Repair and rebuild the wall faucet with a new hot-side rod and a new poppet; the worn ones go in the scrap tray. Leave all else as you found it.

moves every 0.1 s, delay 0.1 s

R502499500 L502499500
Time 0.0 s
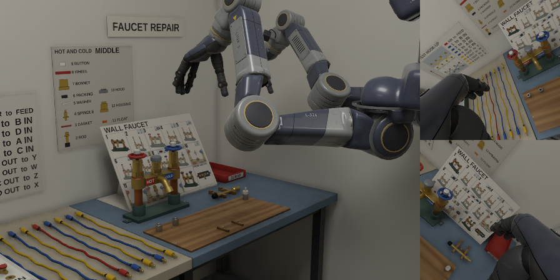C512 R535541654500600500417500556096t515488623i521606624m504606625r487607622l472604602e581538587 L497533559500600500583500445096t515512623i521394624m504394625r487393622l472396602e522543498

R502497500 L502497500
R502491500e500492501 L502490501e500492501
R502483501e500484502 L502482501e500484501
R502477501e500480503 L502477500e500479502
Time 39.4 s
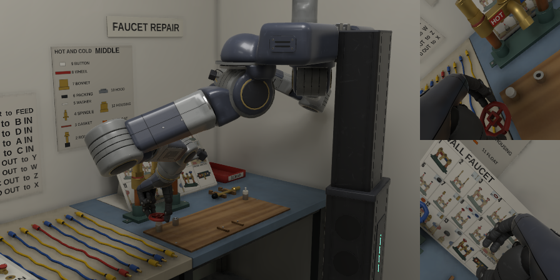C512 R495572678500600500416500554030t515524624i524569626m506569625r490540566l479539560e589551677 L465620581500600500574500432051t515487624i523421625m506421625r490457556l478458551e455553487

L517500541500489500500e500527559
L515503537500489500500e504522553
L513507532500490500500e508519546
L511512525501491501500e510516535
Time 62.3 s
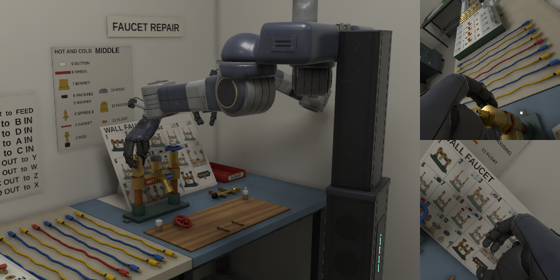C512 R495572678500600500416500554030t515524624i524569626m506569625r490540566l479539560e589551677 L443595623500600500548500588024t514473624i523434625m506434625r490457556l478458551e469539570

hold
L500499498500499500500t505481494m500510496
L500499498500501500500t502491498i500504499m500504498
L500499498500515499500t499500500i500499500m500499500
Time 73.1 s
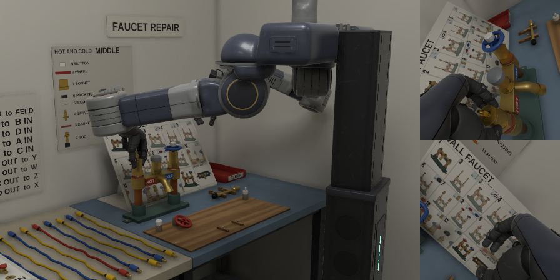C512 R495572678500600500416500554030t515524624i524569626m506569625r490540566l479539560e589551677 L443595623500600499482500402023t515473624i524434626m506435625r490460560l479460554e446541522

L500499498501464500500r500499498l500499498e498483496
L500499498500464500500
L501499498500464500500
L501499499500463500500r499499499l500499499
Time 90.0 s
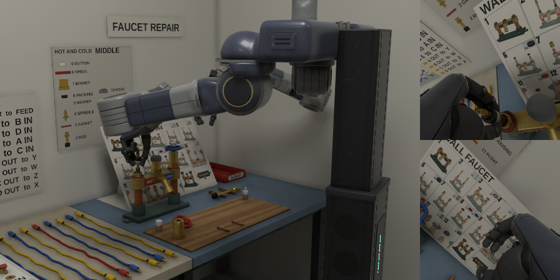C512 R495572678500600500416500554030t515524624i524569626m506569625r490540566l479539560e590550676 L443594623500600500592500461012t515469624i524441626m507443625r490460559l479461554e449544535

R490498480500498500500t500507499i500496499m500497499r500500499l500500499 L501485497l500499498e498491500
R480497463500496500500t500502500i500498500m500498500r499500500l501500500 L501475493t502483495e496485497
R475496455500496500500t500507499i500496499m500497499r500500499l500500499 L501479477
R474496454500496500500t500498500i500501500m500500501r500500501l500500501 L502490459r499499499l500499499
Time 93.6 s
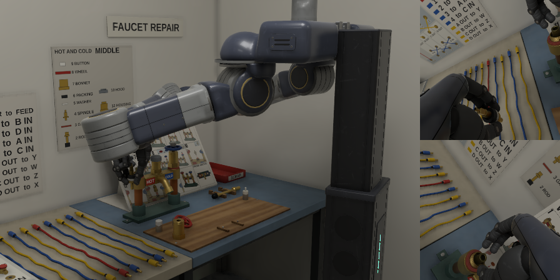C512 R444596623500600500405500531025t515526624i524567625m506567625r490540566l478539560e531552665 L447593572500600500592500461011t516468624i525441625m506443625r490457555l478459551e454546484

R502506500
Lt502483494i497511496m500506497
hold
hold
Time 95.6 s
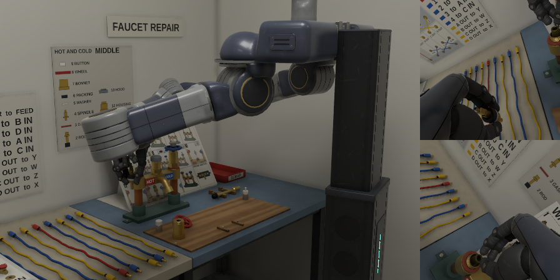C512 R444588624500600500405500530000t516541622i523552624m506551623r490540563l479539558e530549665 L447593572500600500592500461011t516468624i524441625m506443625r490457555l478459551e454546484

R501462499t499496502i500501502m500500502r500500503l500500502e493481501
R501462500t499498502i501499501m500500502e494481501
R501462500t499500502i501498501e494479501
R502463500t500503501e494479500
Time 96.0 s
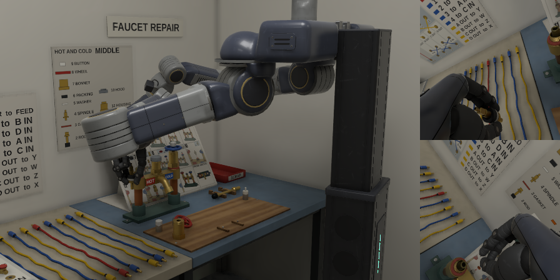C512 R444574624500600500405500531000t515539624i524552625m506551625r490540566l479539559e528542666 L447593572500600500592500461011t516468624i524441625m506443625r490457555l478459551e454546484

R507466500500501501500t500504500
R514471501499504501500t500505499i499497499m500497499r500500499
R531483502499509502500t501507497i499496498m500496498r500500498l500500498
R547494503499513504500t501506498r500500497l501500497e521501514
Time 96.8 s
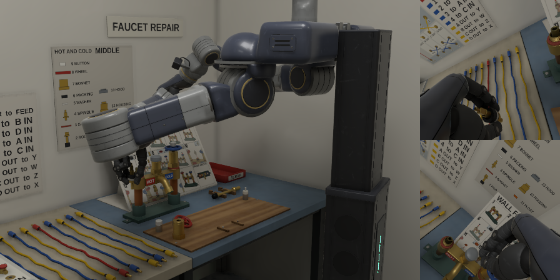C512 R469560627491600499417493556000t515541624i524550625m506550625r490540562l479540556e537537673 L447593572500600500592500461011t516468624i524441625m506443625r490457555l478459551e454546484

R540507531499516503500e548482519
R538508537499516503500e551498515
R536508539499516504500e552510510
R535509540499516504500e552515504
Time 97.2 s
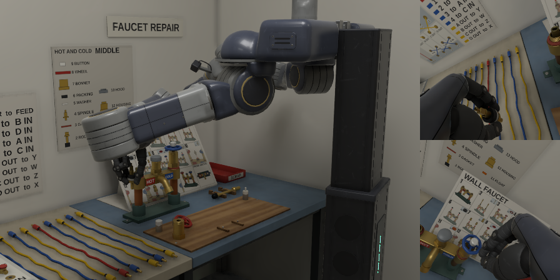C512 R486563641485599500434489574000t515541624i524550625m506550625r490541561l479540555e557533680 L447593572500600500592500461011t516468624i524441625m506443625r490457555l478459551e454545484

R534508540499516504500e554516500
R534507540499516504500e555515495
R534507539499516504500e553514490
R534508539500516504500e552514486
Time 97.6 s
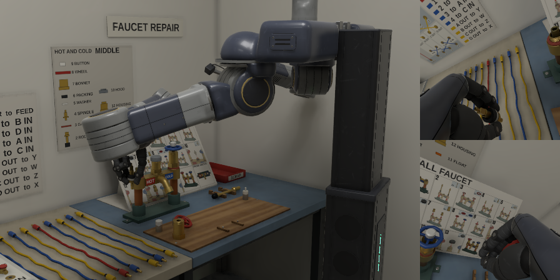C512 R500566659478598503454487588000t515541624i524550625m506550625r490541561l479540555e581540681 L447593572500600500592500461011t516468624i524441625m506443625r490457555l478459551e454546484

R534508539500516504500e550514482
R534508539499516504500e546514478
R534507540499516504500e541515476
R534508540500516504500e534521474 Lt501483495m500505498
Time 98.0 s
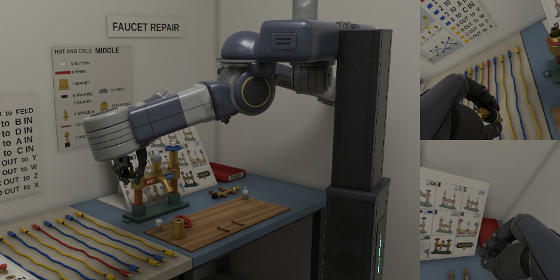C512 R516570679473596508480487597000t515541624i524550625m506550625r490541561l479540555e608548670 L447593572500600500592500461011t516468624i524441625m506443625r490457555l478459551e454546484

R532508539500516505500e526520474
R528508539499516505500e519514479
R521508540499516504500e508509489
R512510541500516504500e498508498
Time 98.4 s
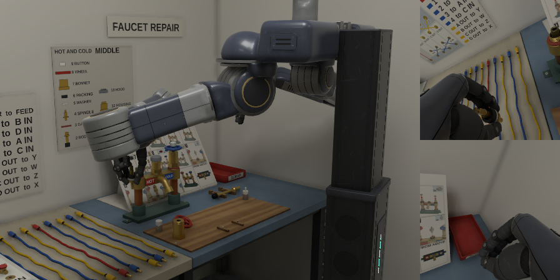C512 R527574695469594512502488599000t515541624i524550625m506550625r490541561l479540555e616554662 L447593572500600500592500461011t515468624i524441625m506443625r490457555l478459551e454546484

R502511541500516504500e487507507
R493511541499516504500e477505515
R484511542499517505500e468504520
R478511543500517505500e462501522
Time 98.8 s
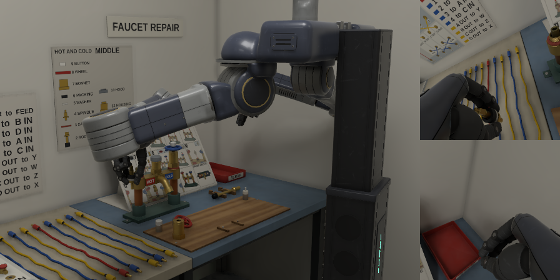C512 R525579717467592519530491595000t515541624i524550625m506550625r490541561l479540555e608557666 L447593572500600500592500461011t515468624i524441625m506443625r490457555l478459551e454546484

R475511542500516504500
R475511542500516504500
R475512542500516505500e455498516
R475512541500516505500e454494514
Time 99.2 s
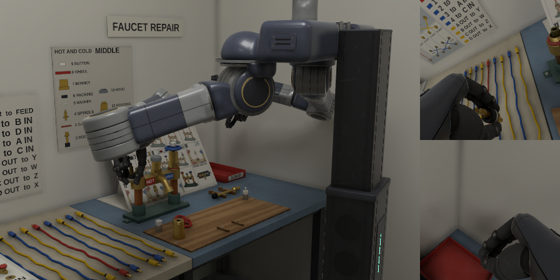C512 R514585736467591526552495585000t515541624i524550625m506550625r490541561l479540555e590557674 L447593572500600500592500461011t515468624i524441625m506443625r490457555l478459551e454546484

R477513538500515505500e455494511
R479515533500514504500e456495507
R482516529501513504500e457496504
R484516524501511503500e460495501
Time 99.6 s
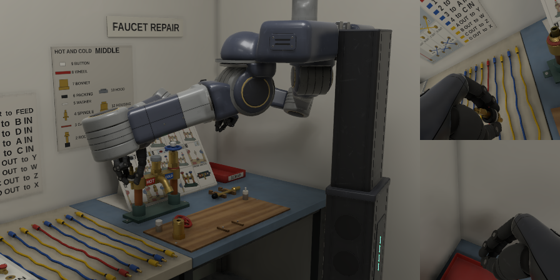C512 R506592750468589531567499574000t515541624i524550625m506550625r490541561l479540555e576555677 L447593572500600500592500461011t515468624i524441625m506443625r490457555l478459551e454546484

R490510514500506502500
hold
hold
hold
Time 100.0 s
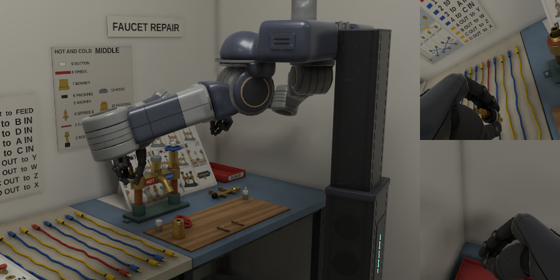C512 R502596756468589533573500568000t515541624i524550625m506550625r490541561l479540555e565554677 L447593572500600500592500461011t515468624i524441625m506443625r490457555l478459551e454545484

hold
hold
R499499498 Lt503483494m500506497
R498499498
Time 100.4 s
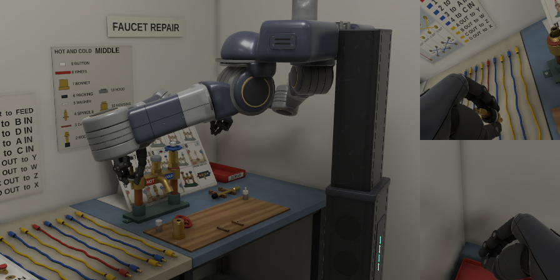C512 R502595756468589534573500568000t515541624i524550625m506550625r490541561l479540555e565554677 L447593572500600500592500461011t515468624i524441625m506443625r490457555l478459551e454546484

R499499498
hold
hold
R511492482501494498500
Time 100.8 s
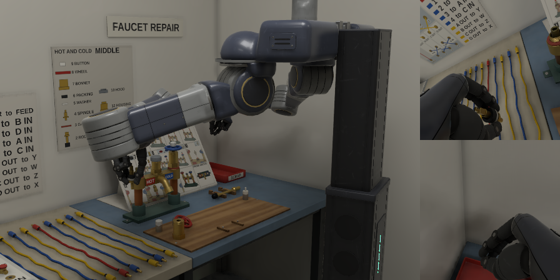C512 R502595755468589534573500569000t515541624i524550625m506550625r490541561l479540555e565554677 L447593572500600500592500461011t515468624i524441625m506443625r490457555l478459551e454546484

R521485464501487496500t500501499i500501500m500501499r500500501
R527483456501484496500t500493500i501508501m500509500r500500502l500500502e553510493
R527482455501484496500t500487500i501514501m500515500r500499505l500500503e550505491
R525483454500483495500t500487501i500514500m500514501e546504488
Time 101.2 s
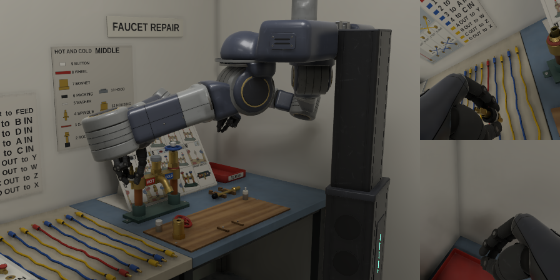C512 R510590741467590530559495580002t515538624i524555626m506555625r490541562l479540556e581557675 L447593572500600500592500461011t515468624i524441625m506443625r490457555l478459551e454546484

R524484455500483495500m500508500l500500502e543503486
R524484455500483495500e541500484
R524483455500483495500l500499501e540498482
R521484455501483495500e535496482
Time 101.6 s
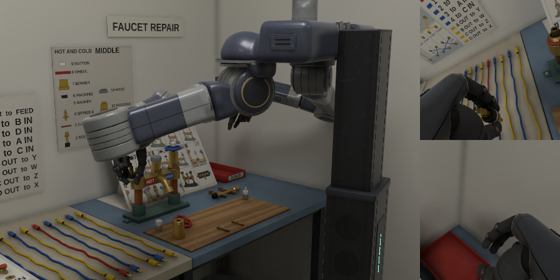C512 R522581720467592522534490593024t515528625i524566625m506566625r490540566l479540559e605558667 L447593572500600500592500461011t515468624i524441625m506443625r490457555l478459551e454545484

R516485456501483495500e530495484
R508487456500483495500e522494489
R500489457500483495500e514493494
R492490458500483495500e505492500
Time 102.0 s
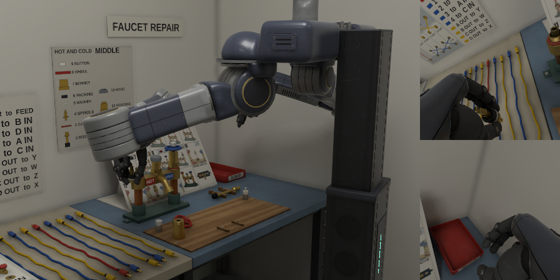C512 R526577703468593516512487598024t515527625i524566625m506566625r490540566l478539559e614557662 L447593572500600500592500461011t515468624i524441625m506443625r490457555l478459551e454546484

R485492458500483495500e496491507
R477494459500483495500e485491515
R471495460501483495500e474491521
R467496460501483496500e466489524
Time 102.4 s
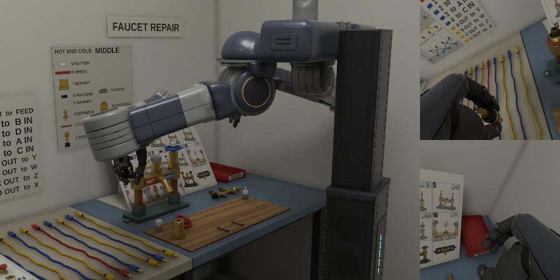C512 R519574685472596510486486598024t515527625i524566625m506566625r490540566l478539559e612553665 L447593572500600500592500461011t515468624i524441625m506443625r490457555l478459551e454546484

R465496460500484496500e459490525
R465496460500484495500e453490523
R465496460501483495500e449489519
R465497460501483496500e449489515
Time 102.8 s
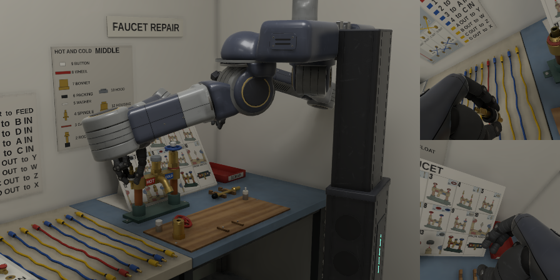C512 R504572668478597505462487591024t515527625i524566625m506566625r490540566l478539559e595548675 L447593572500600500592500461011t515468624i524441625m506443625r490457555l478459551e454546484

R465496460501484496500e447489512
R465496460501484496500e446489507
R464496461501483496500e448491502
R464497462500483496500e450492497
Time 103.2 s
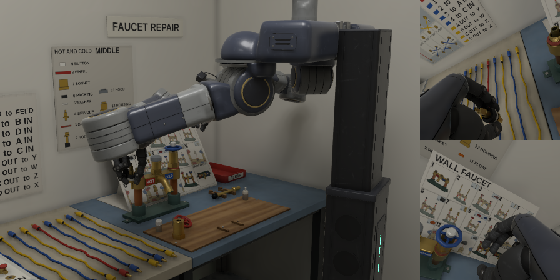C512 R488571650484599502439488579024t515527625i524566625m506566625r490540566l478539559e572543680 L447593572500600500592500461011t515468624i524441625m506443625r490457555l478459551e454546484

R463499464500484496500e452491494
R461501468501484496500e455490491
R459503471501483496500
R457506475501483496500
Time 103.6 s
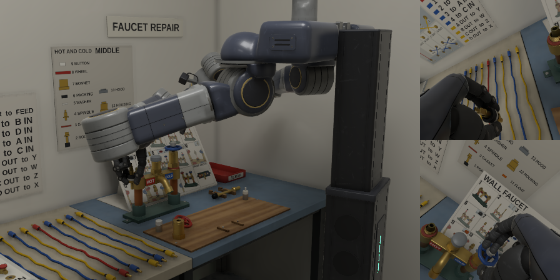C512 R469571634492600500419493558024t515527625i524566625m506566625r490540566l478539559e546539676 L447593572500600500592500461011t515468624i524441625m506443625r490457555l478459551e454546484

R455509478501484496500
R454511482501484496500e468498484
R455513484501484496500e472499484
R466518489500488498500e479503486
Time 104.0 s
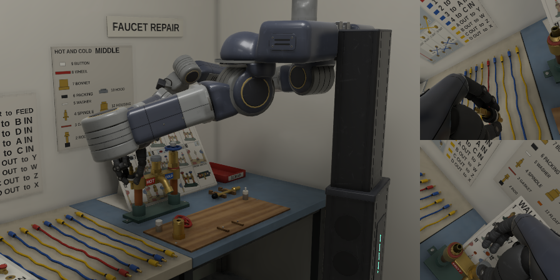C512 R449576625499600500407499537024t515527625i524566625m506566625r490540566l478539559e531538669 L447593572500600500592500461011t515468624i524441625m506443625r490457555l478459551e454545484

R480523493500493499500
R492528498
R498529501
R501520501
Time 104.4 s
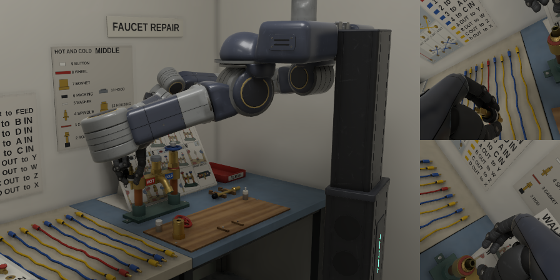C512 R443588622501600500405501531024t515527625i524566625m506566625r490540566l478539559e528543666 L447593572500600500592500461011t515468624i524441625m506443625r490457555l478459551e454546484

R502507501
hold
hold
hold
hold
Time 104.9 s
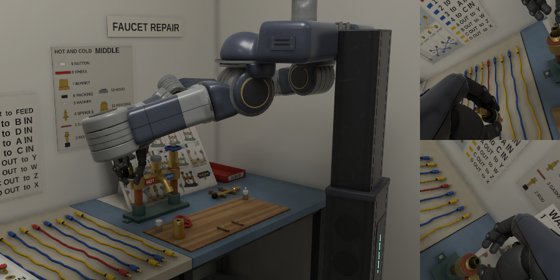C512 R443590623500600500405500531024t515527625i524566625m506566625r490540566l478539559e529544666 L447593572500600500592500461011t515468624i524441625m506443625r490457555l478459551e454546484

R502500501
R503500501
hold
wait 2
R501508500
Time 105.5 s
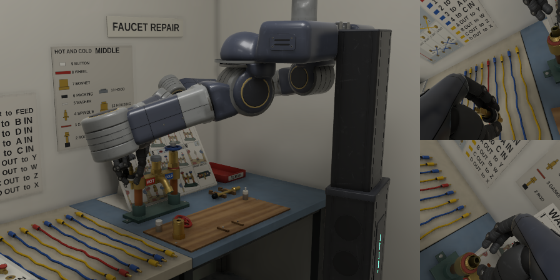C512 R444590623500600500405500531024t515527625i524566625m506566625r490540566l478539559e529544666 L447593572500600500592500461011t515468624i524441625m506443625r490457555l478459551e454546484

R501516501 Lt504483495i497512496
R501518501
R501515501e502504500
R502511500e501502500
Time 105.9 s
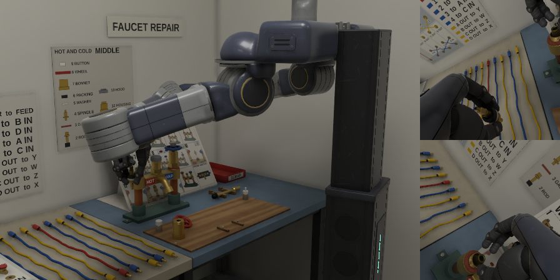C512 R443595623500600500405500531024t515527625i524566625m506566625r490540566l478539559e530548666 L447593572500600500592500461011t517468624i523441626m506443625r490457555l478459551e454546484

R501506500
R502504500 Lt501483494m500505498
hold
hold
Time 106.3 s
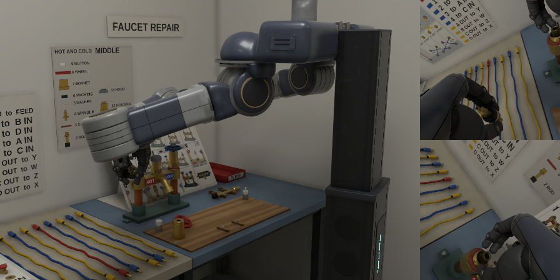C512 R444599623500600500405500531024t515527625i524566625m506566625r490540566l478539559e530548666 L447593572500600500592500461011t517468624i523440626m506443625r490457555l478459551e454546484

R501499500
Rt500506500i500496500m500496500
R501499500500499500500i500495500
Rt500506500i500495500m500495500
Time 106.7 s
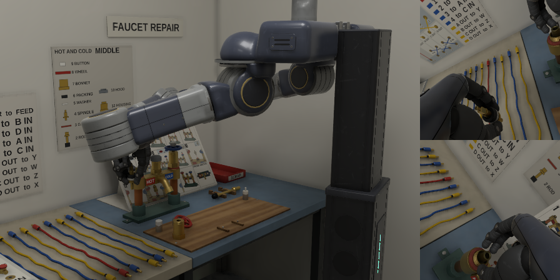C512 R444599623500600500405500531019t515530625i524564625m506564625r490540566l478539559e530548666 L447593572500600500592500461011t517468624i523440626m507443625r490457555l478459551e454546484

R501499500t500506500i500495500m500495500
R501499500500501500500t500506500i500495500m500495500 Lt500484495
Rt500506500i500494500m500495500
R501499500500499500500t500501499i499499499m500495500
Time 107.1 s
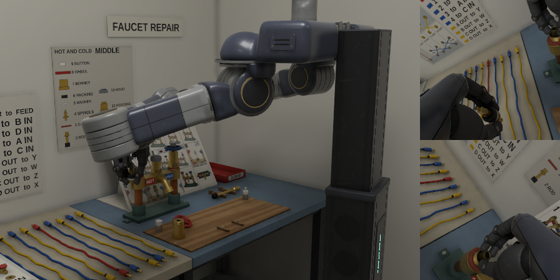C512 R444599623500600500405500531009t515535625i524560626m506559625r490540566l478539559e530548666 L447593572500600500592500461011t517468624i523440626m507443625r490457555l478459551e454546484

R501500500500500500500i499500499m500495500
Rt501510498i499495499m500499499
Rt501516496i499493498m500499498r500501498l500500498
R502500499500499500500i499492498m500499498r500500497l501500497
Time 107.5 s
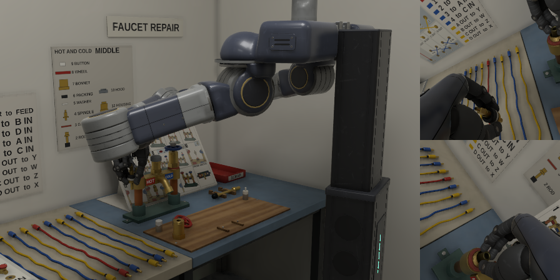C512 R443599623500600500405500531006t515536625i524559626m506556625r490540566l478539559e530548666 L447593572500600500592500461011t516468624i523441626m507443625r490457555l478459551e454546484

Rm500497498
R501499500500501501500m499496498r500500497l501501497
Rr500500497
R501499500500500500500l500500498
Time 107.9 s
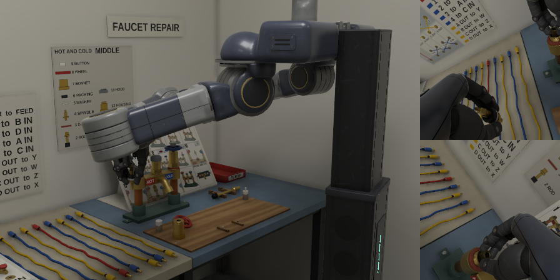C512 R444599623500600500405500531005t514537625i525558626m506557625r491540563l479539556e531549666 L447593572500600500592500461011t516468624i523441626m507443625r490457555l478459551e454546484

R501496500t503514496r500500497l500500498
R501492500t503514495i498491497l500500498
R501490500t504515495r499501497l500501498
R501490500t504516495i497490497m500496499
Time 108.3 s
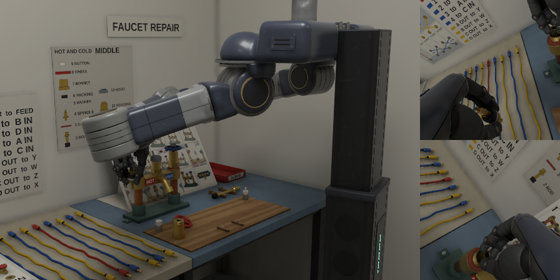C512 R444598623500600500405500531004t514538625i525559626m506556624r491540559l479540553e530548666 L447593572500600500592500461011t516468624i523441626m507443625r490457555l478459551e454546484

Rl500501499
R500497500r500501499l500501499
Ri498489496
hold
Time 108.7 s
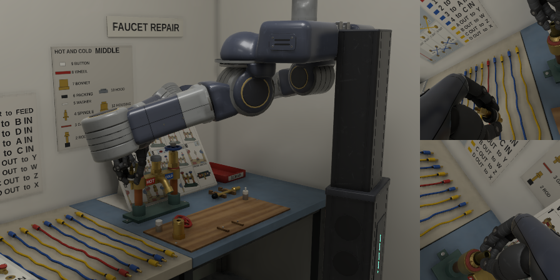C512 R444595623500600500405500531004t514538625i524559626m506555625r490541557l478541552e530547666 L447593572500600500592500461011t516468624i523441626m507443625r490457555l478459551e454546484

R501497500t504516494r500501499
R501490500
R502482500
R502476500e497486502
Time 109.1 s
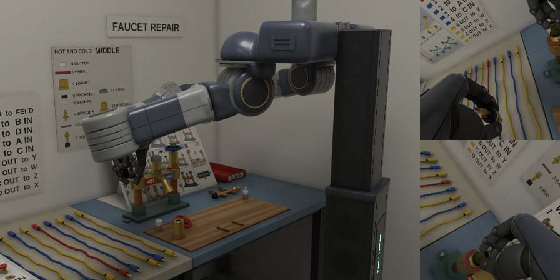C512 R444594623500600500405500531003t514538625i525559626m506555625r490542556l478542551e530547666 L447593572500600500592500461011t516468624i523441626m507443625r490457555l478459551e454546484

R502472500e497484502
R502470499e496483501
R501470499
R501471500
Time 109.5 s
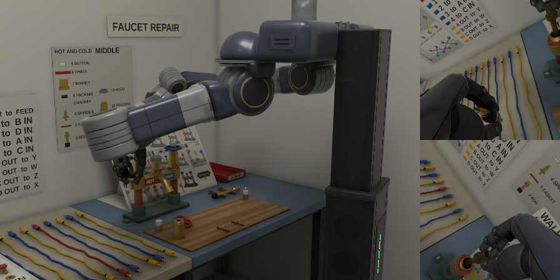C512 R444583623500600500405500531003t514539625i525559626m506555625r490542556l478542551e529540667 L447593572500600500592500461011t516468624i523441626m507443625r490457555l478459551e454545484

R501471500
R502471499
R502470500t504514495i496488495r500501500
R502470500e498483500
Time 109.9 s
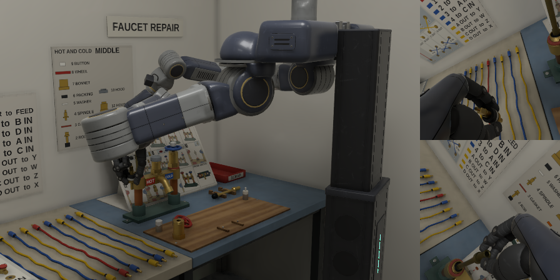C512 R444570623500600500405500531003t514539625i525559626m506555625r490542556l478542551e528534667 L447593572500600500592500461011t516468624i523441626m507443625r490457555l478459551e454546484

R501473500i497489496m500498499e497483499
R501483500 Lt500483494i499511496
hold
hold
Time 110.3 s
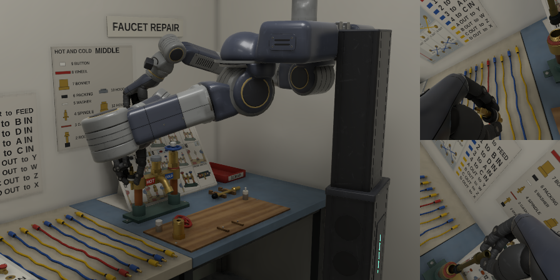C512 R444560623500600500405500531003t514539625i525560626m506554624r490543556l478542551e526528666 L447593572500600500592500461011t515468624i524441626m507442625r490457555l478459551e454546484

hold
hold
R524499501500506502500 Lt503484495m499507497
R547499502499513504500
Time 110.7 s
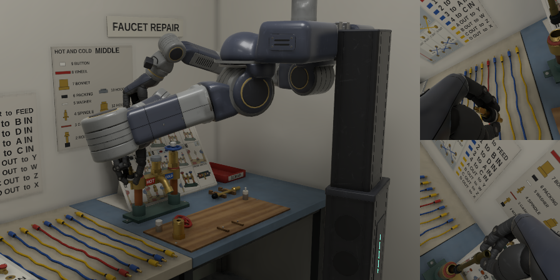C512 R444560623500600500405500531003t514539625i525560626m506555624r490543556l478542551e526528666 L447593572500600500592500461011t513468624i525441626m507442626r490457555l478459551e454546484

R557499504499516505500e527504517
R556499507499517505500i497487495e527500515
R551501513499517504500 Lt504484495i497511496
R545503520499516504500
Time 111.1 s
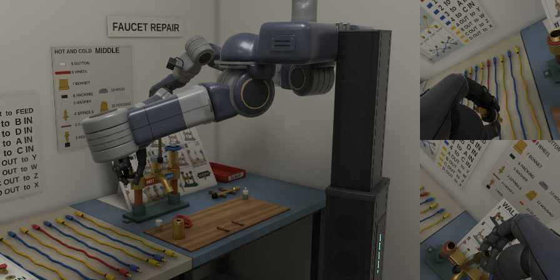C512 R465560625493600500414494551003t514539625i525560626m506555624r490543556l478542551e537530673 L447593572500600500592500461011t514468624i525441626m506442626r490457555l478459551e454546484

R541506529499516504500
R538507536499517504500e546511514
R537507540499517504500e551511511
R536507540499516504500e551513505
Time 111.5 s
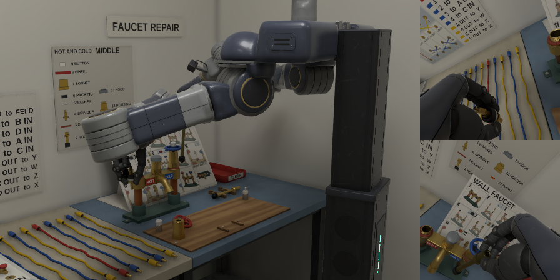C512 R484563640485599501432489572003t514539625i525559626m506555624r490543556l478542551e560535681 L447593572500600500592500461011t515468624i524441626m506442626r490457555l478459551e454545484

R536508540499516504500e554515501
R535507540499516504500e555515496
R534507540499516504500e556515492
R535508540499517504500e554514487
